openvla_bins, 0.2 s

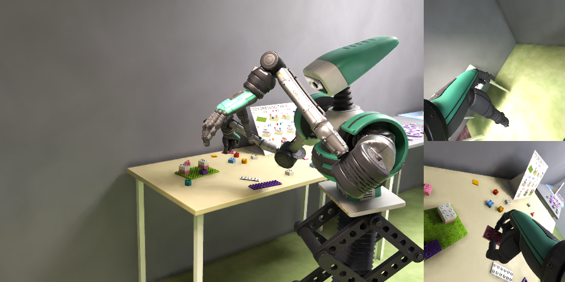R 79 63 2087, -2 97 25, 32 -23 92, 16, tips 17 25 107, 17 67 108, 6 45 63, -10 43 56, -22 42 51. L 44 -3 1085, -1 97 25, 99 -2 12, 96, tips 15 12 123, 21 -106 124, 4 -106 125, -13 -107 122, -28 -104 102. Base. Camera 1428, 2 -97 -25

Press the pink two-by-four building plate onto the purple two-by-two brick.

128 128 128 128 128 128 2 128 128 128 128 128 128 128 128 128 128 128 128 128 128 128 128 128 128 128 128 128 255 128 128 128 128 128 128 128 128 128 128 128 128 128 128 128 112 98 127
